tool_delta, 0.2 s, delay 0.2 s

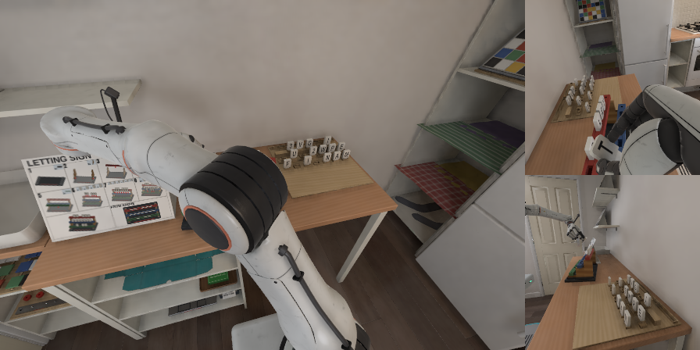R -235 391 553, 5 74 67, 100 1 -9, 17, tips 22 40 176, 22 92 178, 10 64 89, -15 61 79, -31 60 72. Base. Camera 677, 0 66 75, 100 0 0

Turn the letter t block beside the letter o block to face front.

R518477512494533504485t500507499i501494498m500499500r500500500l501500500 B500500500
